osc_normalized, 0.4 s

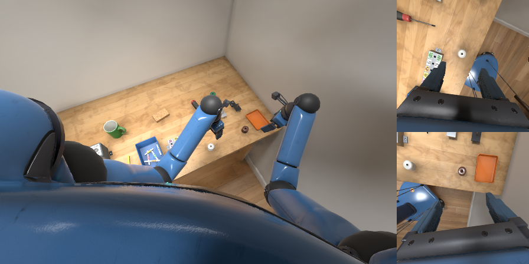R 563 -205 256, 20 18 -96, 87 -49 8, 94. L 455 48 241, 11 -8 -99, -61 -79 0, 70. Camera 91 17 936, 43 12 -89, 27 -96 0

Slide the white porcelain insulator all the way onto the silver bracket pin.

[0.000, -0.003, -0.196, 0.000, 0.000, 0.000, -1.00, 0.001, -0.002, -0.196, 0.000, 0.000, 0.000, -0.49]
